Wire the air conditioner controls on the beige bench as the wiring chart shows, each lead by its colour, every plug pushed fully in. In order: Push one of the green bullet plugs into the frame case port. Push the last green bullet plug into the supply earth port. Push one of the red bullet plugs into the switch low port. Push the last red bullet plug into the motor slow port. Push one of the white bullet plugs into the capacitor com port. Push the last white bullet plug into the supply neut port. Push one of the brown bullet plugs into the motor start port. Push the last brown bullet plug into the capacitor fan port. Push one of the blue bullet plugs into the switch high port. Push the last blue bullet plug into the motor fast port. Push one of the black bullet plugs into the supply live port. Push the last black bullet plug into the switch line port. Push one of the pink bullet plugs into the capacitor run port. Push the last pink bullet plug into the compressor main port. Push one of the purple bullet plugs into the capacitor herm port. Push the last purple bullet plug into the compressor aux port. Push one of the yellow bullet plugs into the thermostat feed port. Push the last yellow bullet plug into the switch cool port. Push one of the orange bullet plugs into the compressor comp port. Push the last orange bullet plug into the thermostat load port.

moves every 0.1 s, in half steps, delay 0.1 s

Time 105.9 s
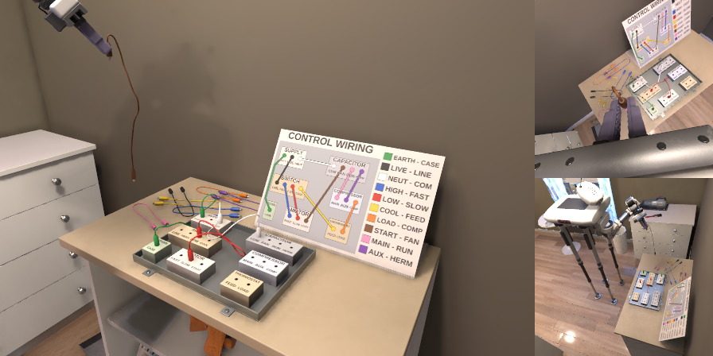C523 R410515466555577534554498416011e307522469

hold
hold
hold
hold
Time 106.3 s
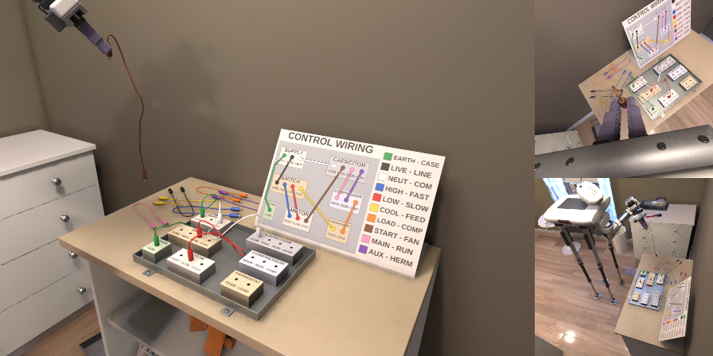C523 R410515466555577534554498416011e307522469

hold
hold
hold
hold
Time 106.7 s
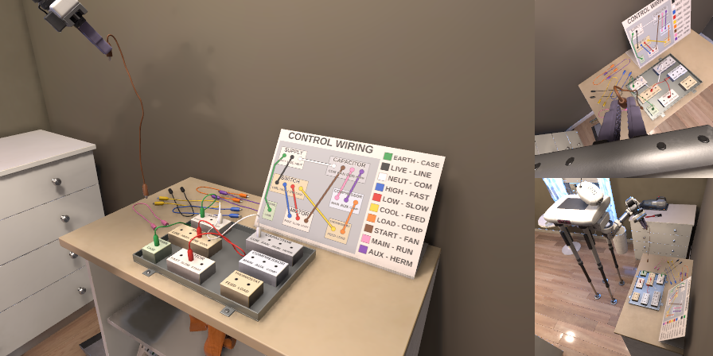C523 R410515466555577534554498416011e307522469

hold
hold
hold
hold
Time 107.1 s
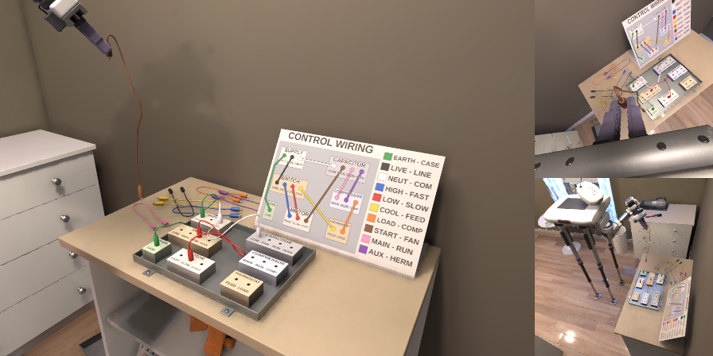C523 R410515466555577534554498416011e307522469

hold
hold
hold
hold
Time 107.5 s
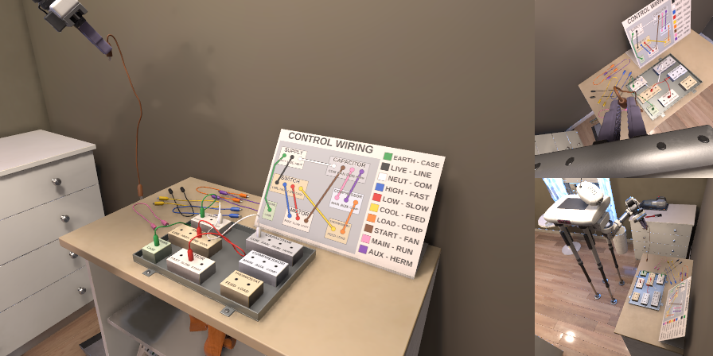C523 R410515466555577534554498416011e307522469

hold
R512500489
R526500479
R540500469
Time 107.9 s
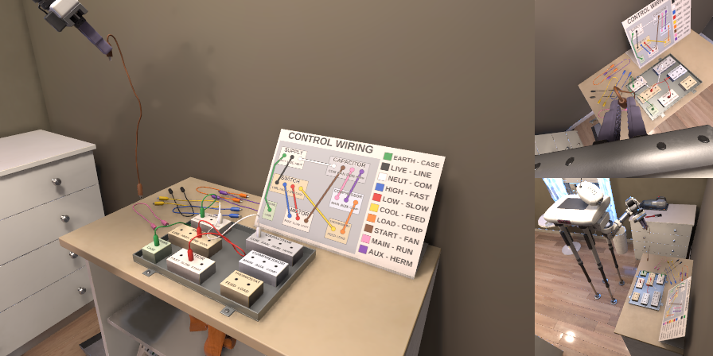C523 R411515465555577533554498416011e310520469

R549500461e538464500
R554500459e543460497
R557500456e549460497
R568502449e576472506
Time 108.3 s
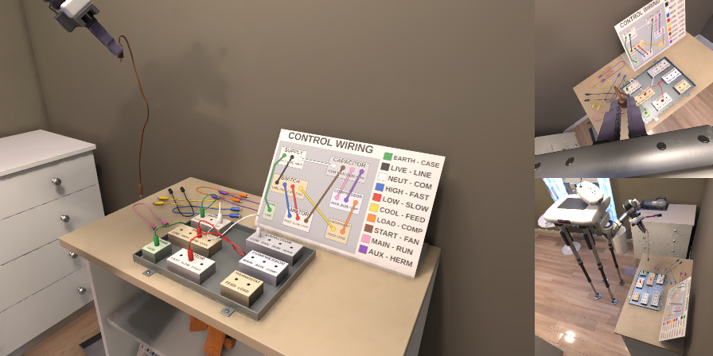C523 R421515457554577534554499416011e319513469

R580500438e601474508
R594500426e628480507
R603500418e649486501
R609500414e652486485
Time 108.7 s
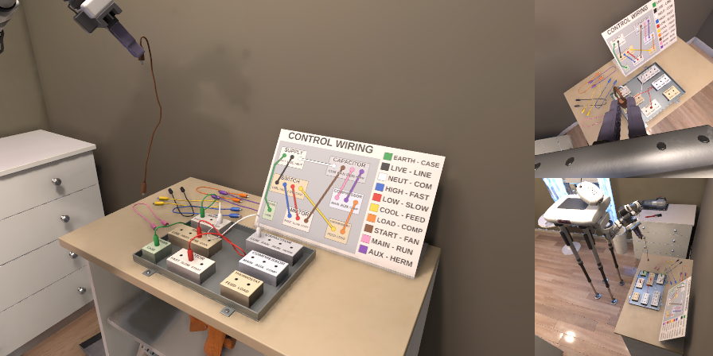C523 R439515443554577533554498416011e344508470

R610500414e647486471
R610500414e640488458
R609500414e637496448
R609502414e631502440
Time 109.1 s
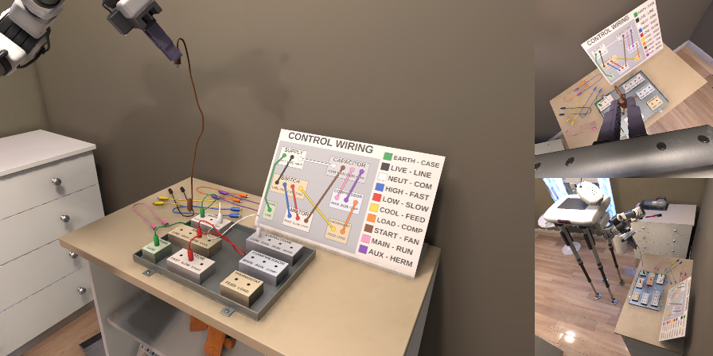C523 R462515425554577533554498416011e374506462

R608506416
R607516419e612514430
R599532423e603528431
R590552433e583530441
